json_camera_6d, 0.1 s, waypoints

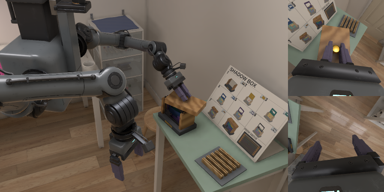R -44 202 835, 7 80 60, -52 54 -66, 94. L 206 5 1357, 58 81 -2, -64 45 -62, 23. Base. Camera 999, 1 -81 -59
{"right": {"position": [-0.044, 0.202, 0.835], "rotation": [0.849, 0.271, -0.454, -0.524, 0.540, -0.658], "gripper": 0.094}, "left": {"position": [0.206, 0.005, 1.357], "rotation": [0.500, -0.374, -0.781, -0.641, 0.447, -0.624], "gripper": 0.023}, "base": [0.000, 0.000, 0.000]}

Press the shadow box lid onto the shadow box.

{"right": {"position": [-0.044, 0.202, 0.835], "rotation": [0.849, 0.270, -0.454, -0.524, 0.539, -0.659], "gripper": 0.094}, "left": {"position": [0.191, -0.008, 1.377], "rotation": [0.398, -0.316, -0.861, -0.792, 0.356, -0.497], "gripper": 0.000}, "base": [0.000, 0.000, 0.000]}
